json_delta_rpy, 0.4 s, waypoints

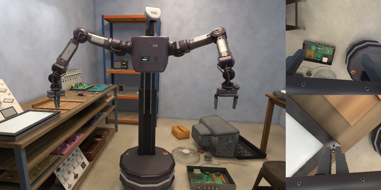R 215 -685 841, 0 0 -100, -64 77 0, 7. L 439 455 897, 0 0 -100, 0 -100 0, 110. Base. Camera 1500 -120 1223, -97 5 -23, 5 100 1

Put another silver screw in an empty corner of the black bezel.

{"right": {"position": {"x": -0.6, "y": 0.4, "z": -0.5}, "rotation": {"roll": 0.3, "pitch": -0.2, "yaw": 50.8}, "grip": 0.00}, "left": {"position": {"x": -0.2, "y": -0.2, "z": 0.1}}}
